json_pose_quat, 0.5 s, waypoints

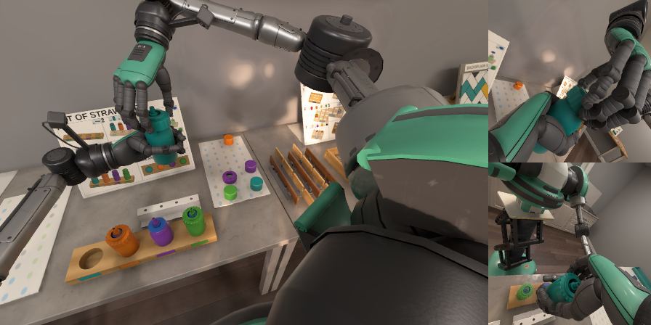R 451 -186 396, -4 5 -100, -47 88 6, 59, tips 15 10 124, 21 83 125, 4 84 126, -12 84 122, -28 86 109. L 425 -206 337, -80 -60 -4, -60 80 1, 10, tips 16 -27 122, 21 -58 123, 4 -45 119, -13 -51 120, -28 -65 109. Base. Head -44 42. Camera 67 -58 613, 52 -52 -68, -70 -72 1
{"right": {"position": [0.451, -0.186, 0.396], "rotation": [0.013, 0.244, -0.969, -0.029], "gripper": 0.059, "thumb": [0.015, 0.010, 0.124], "index": [0.021, 0.083, 0.125], "middle": [0.004, 0.084, 0.126], "ring": [-0.012, 0.084, 0.122], "little": [-0.028, 0.086, 0.109]}, "left": {"position": [0.425, -0.206, 0.337], "rotation": [0.660, 0.231, -0.681, 0.217], "gripper": 0.010, "thumb": [0.016, -0.027, 0.122], "index": [0.021, -0.058, 0.123], "middle": [0.004, -0.045, 0.119], "ring": [-0.013, -0.051, 0.120], "little": [-0.028, -0.065, 0.109]}, "base": [0.000, 0.000, 0.000], "head": [-0.773, 0.741]}

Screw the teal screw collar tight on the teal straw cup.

{"right": {"position": [0.451, -0.187, 0.396], "rotation": [0.015, 0.273, -0.961, -0.028], "gripper": 0.037, "thumb": [0.016, 0.028, 0.122], "index": [0.021, 0.073, 0.124], "middle": [0.004, 0.078, 0.125], "ring": [-0.012, 0.077, 0.122], "little": [-0.028, 0.079, 0.109]}, "left": {"rotation": [0.661, 0.227, -0.683, 0.214], "gripper": 0.000, "thumb": [0.017, -0.053, 0.114], "index": [0.020, -0.047, 0.120], "middle": [0.004, -0.045, 0.120], "ring": [-0.013, -0.050, 0.120], "little": [-0.026, -0.062, 0.108]}, "head": [-0.771, 0.741]}
